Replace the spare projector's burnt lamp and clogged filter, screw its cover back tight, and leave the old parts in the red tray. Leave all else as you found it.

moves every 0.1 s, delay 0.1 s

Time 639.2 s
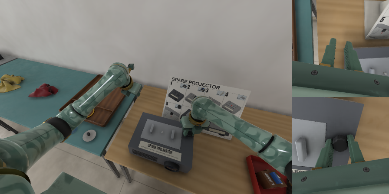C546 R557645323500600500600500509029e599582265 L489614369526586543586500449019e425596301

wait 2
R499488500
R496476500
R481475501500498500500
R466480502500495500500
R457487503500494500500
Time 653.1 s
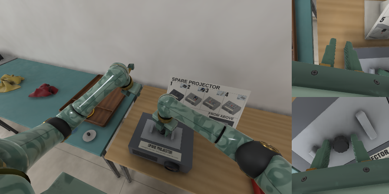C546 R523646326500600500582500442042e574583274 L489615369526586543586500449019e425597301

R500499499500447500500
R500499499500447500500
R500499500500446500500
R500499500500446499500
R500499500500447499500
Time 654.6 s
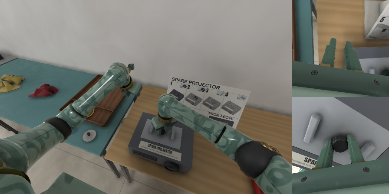C546 R523646325500600500595500533028e574584274 L489614369526586543586500449019e425596301

R500499500500554501500
R500499500501554500500
R500499500501553501500
R500499500500554501500
R500499500500554501500
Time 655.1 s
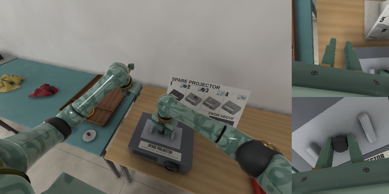C546 R523645325500600500577500436028e574583274 L489614369526586543586500449019e425596301

R500499500501554501500
R500499500501553501500
R500499500501554501500
R500499500501554500500
R500499500501553500500
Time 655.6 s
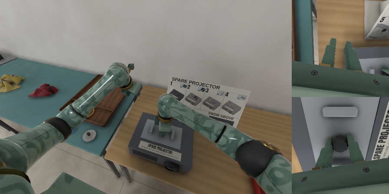C546 R523645325500600500484500401028e574583274 L489614369526586543586500449019e425596301

R500499500501553500500
R500500500501554500500
R500500500501554500500
R500500500501554500500
R500500500501553500500
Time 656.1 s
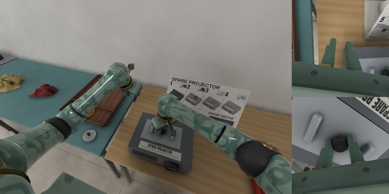C546 R523646325500600500407500463028e574583274 L489614369526586543586500449019e425596301

R500500500501554500500
R500500500501553500500
R500500500500555501500
R500500500500554501500
R500500500501554501500
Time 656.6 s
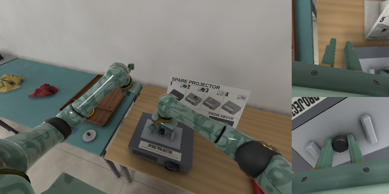C546 R523646326500600500421500561028e574583274 L489614369526586543586500449019e425596301

R500500500501554501500e502497501
R500500500501550501500
R500500500501531500500
R500500500501510500500
hold
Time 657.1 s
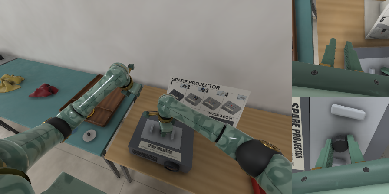C546 R523646325500600499487501599028e574583275 L489615369526586543586500449019e425597301

hold
R500500500501499500514
R500500500501494500500
R500499500501476500500
R499499500500456500500
R499499500500448500500
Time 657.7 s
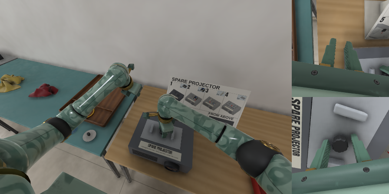C546 R524646325500600500471500596042e574583274 L489615369526586543586500449019e425597301

R500499499500446500500
R500499499500446499500
R500500500500447499500
R500500500500446500500
R500499499500447500500
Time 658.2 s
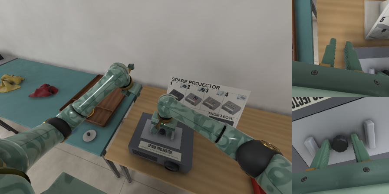C546 R523646326500600500403500525042e574583275 L489615369526586543586500449019e425597301

R500499499500447499500
R500499500500446499500
R500499500500446499500
R500499500500447500500
R500500499500446500500
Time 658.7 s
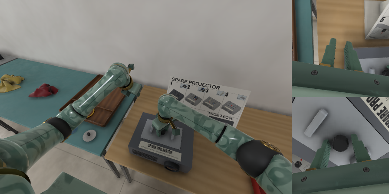C546 R523646326500600500428500430042e574583274 L489615369526586543586500449019e425597301

R500500499500446499500
R500499500500447499500
R500499500500446499500
R500499500500446500500
R500499499500446500500
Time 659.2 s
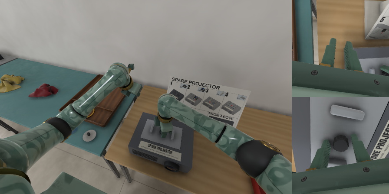C546 R523645326500600500523500403042e574583274 L489615369526586543586500449019e425597301

R500500499500447500500
R500500500500447499500
R500499500500446499500
R500499499500447500500
R500499499500447500500
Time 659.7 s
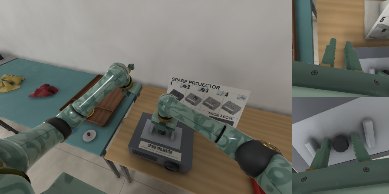C546 R523645326500600500596500471042e574583274 L489615369526586543586500449019e425597301

R500500500500446500500
R499499500500446500500
R499499500500446500500
R500499500500447500500
R500500499500451500460
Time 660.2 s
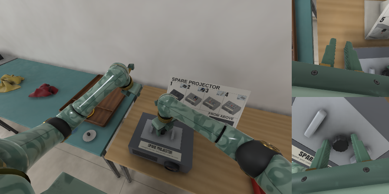C546 R523645326500600500574500567042e574583274 L489615369526586543586500449019e425597301

R500500499500471500460
R501500500500495500471
R501500500500522500500
R501500500500544500500
R501500500500554500500
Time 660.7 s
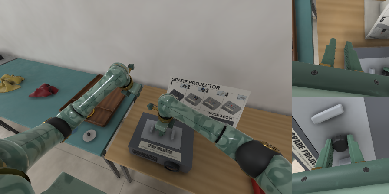C546 R523645326500600500550500587028e574583274 L489615369526586543586500449019e425597301

R500500500500554500500
R500500499500554500500
R500500499501553500500
R500500499501554500500
R500500499500553500500
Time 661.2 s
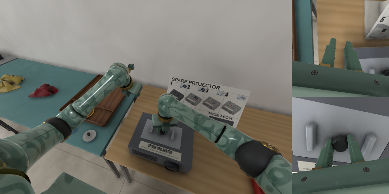C546 R523645325500600500600500502028e574583274 L489615369526586543586500449019e425597301

R500500499500553501500
R500500499500553501500
R500500499500554501500
R499500500500554501500e501498502
R499500500501554501500
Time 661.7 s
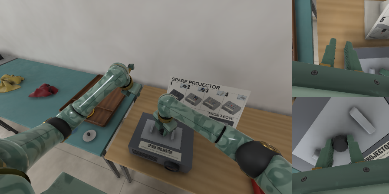C546 R524645325500600500553500415028e574583274 L489615369526586543586500449019e425597301

R499500500501553501500
R499500500501554501500
R499500500501554501500
R499500500501553501500
R499500500501553500500
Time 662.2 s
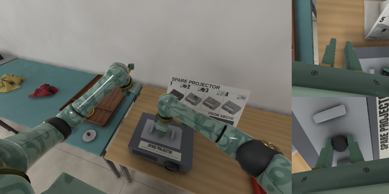C546 R523645325500600500454500411028e574583275 L489614369526586543586500449019e425596301

R499500501500554500500
R500500501500554501500
R500500501501553501500
R500500501501554501500
R500500501501555501500
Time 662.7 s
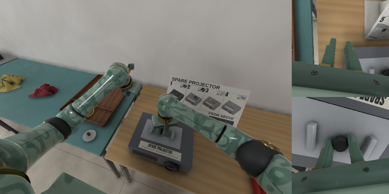C546 R523645325500600500400500492028e574583275 L489614369526586543586500449019e425596301

R500500501501554501500
R500500501500554501500
R500500501500553501500
R500500501501553500500
R500500501501549500500
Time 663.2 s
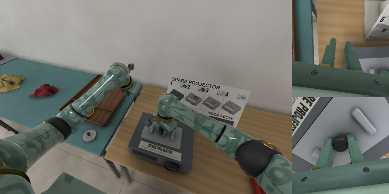C546 R523645325500600499443501582028e574583275 L489614369526586543586500449019e425596301

R501500500501531500500
R501500500501511500500
hold
hold
R500500500501498500514
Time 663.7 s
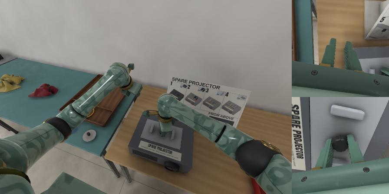C546 R523645325500600499488501599028e574583275 L489614369526586543586500449019e425596301

R500500500501494500500
R500500500501476500500
R500500500500456500500
R500499500500447500500
R500499500500446500500
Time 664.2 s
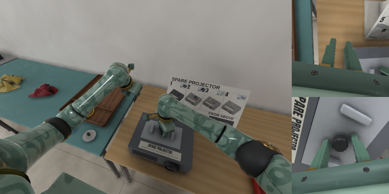C546 R523645326500600500453500588042e574583274 L489614369526586543586500449019e425596301

R500500499500447500500
R500500499500447500500
R500499500500446499500
R500499500500446499500
R500500499500447500500
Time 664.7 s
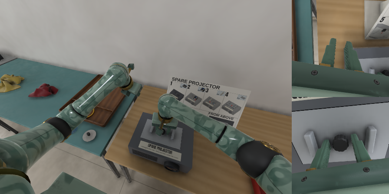C546 R523645326500600500400500505042e574583274 L489614369526586543586500449019e425596301

R500500499500446500500
R500499500500446499500
R500499500500445499500
R500500500500446500500
R500500499500447500500
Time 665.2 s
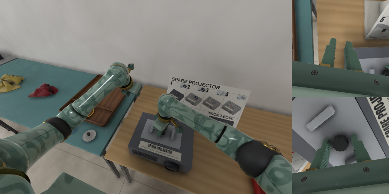C546 R523645326500600500445500416042e574583274 L489614369526586543586500449019e425596301

R500499499500446499500
R500499500500446499500
R499500500500446500500
R500500500500447500500
R500500499500446500500
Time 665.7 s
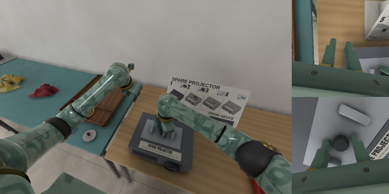C546 R523645326500600500543500410042e574583274 L489614369526586543586500449019e425596301

R500499499500446500500
R500499500500446500500
R500499500501446500500
R500500500501447500500
R500500499500447499500
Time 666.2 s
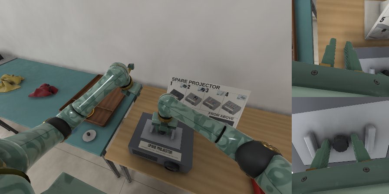C546 R523645325500600500600500491042e574583274 L489614369526586543586500449019e425596301

R500499499500447499500
R500499500500445500500
R500500500500446500500
R500500500500451500460
R500499500500471500460
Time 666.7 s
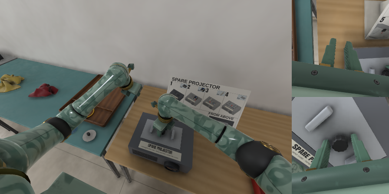C546 R523645326500600500558500581042e574583274 L489614369526586543586500449019e425596301

R500499499500494500463
R500499500500522500500
R500499500500543500500
R500499500501551500500
R500499500500554500500
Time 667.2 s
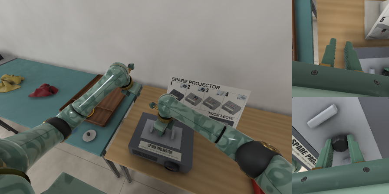C546 R523645325500600500564500577029e574583274 L489614369526586543586500449019e425596301

R500499500500553500500e501497501
R500499500501552500500
R500499500501552500500
R500499500500553500500
R500499500500553501500
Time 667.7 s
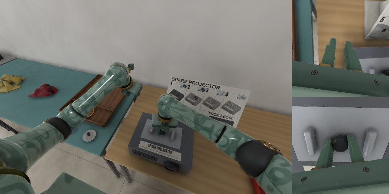C546 R523645325500600500599500486029e574583274 L489614369526586543586500449019e425596301

R500499500501553501500
R500500500500553501500
R500500500500553501500
R500500500501553500500
R500500500501552500500
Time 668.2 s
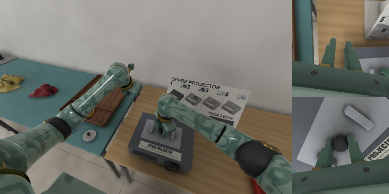C546 R523645326500600500540500408028e574583275 L489614369526586543586500449019e425596301

R500500500501553501500
R500500500501553501500
R500500500500553501500
R500500500500553500500
R500500500500553500500
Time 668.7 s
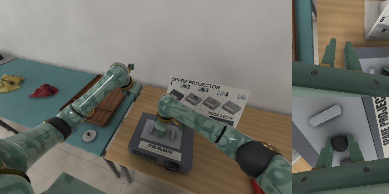C546 R523645325500600500444500417028e574583274 L489614369526586543586500449019e425596301

R500500500500553500500
R500500500501553500500
R500500500501555500500
R500500500500555500500e501497501
R500500500500555501500
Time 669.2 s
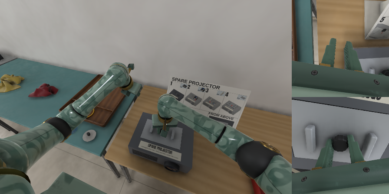C546 R523645325500600500400500502029e574584274 L489614369526586543586500449019e425596301

R500500499500554500500
R500500499500550500500
R499500500500532500500
hold
hold
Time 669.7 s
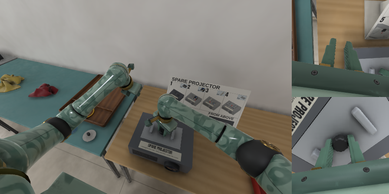C546 R524646326501600500438500578029e574583275 L489614369526586543586500449019e425596301

hold
R499500500500515501500
R499500500501527501500
R499499500501520500500
R499499500500508500500
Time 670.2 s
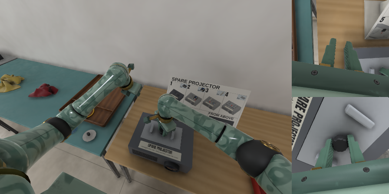C546 R523646326500600500456500590029e574583275 L489614369526586543586500449019e425596301

hold
hold
R500499500500501501517
hold
hold
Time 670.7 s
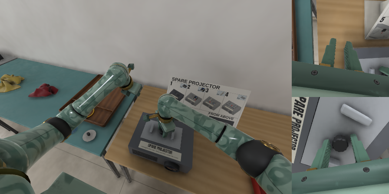C546 R523645325500600500462500592045e574583274 L489614369526586543586500449019e425596301

hold
R500493499
R500479499
R501472497503498500500
R503473490507493500503
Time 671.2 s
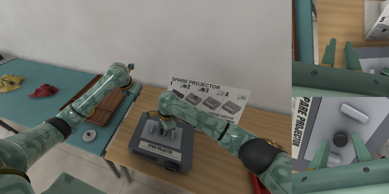C546 R523639325500600501462499592045e575581275 L489614369526586543586500449019e425596301

R505478484510490500506
R506482482512488501500
R507486481512487501503
R506487480512487500500
R506487481513487500504
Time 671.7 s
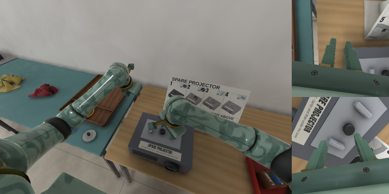C546 R527629316495598522444480580054e591580270 L489614369526586543586500449019e425596301

R506488481513487501500
R505489483511489501500
R503490486508491500500
R501494491505494500500
R501498496
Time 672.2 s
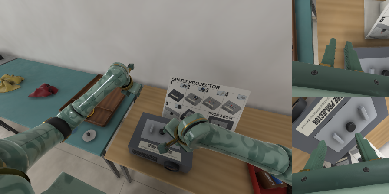C546 R529623307487591540430464561058e603582262 L489614369526586543586500449019e425596301

hold
R500500500500500500500
hold
hold
hold
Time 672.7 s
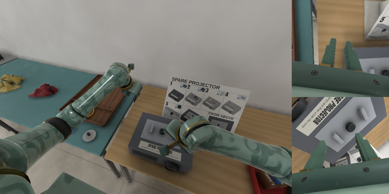C546 R529622307487591540429463560058e604583261 L489614369526586543586500449019e425596301

hold
hold
hold
hold
hold
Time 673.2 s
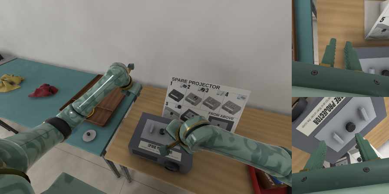C546 R529622307487591540429463560058e604583261 L489614369526586543586500449019e425596301

done
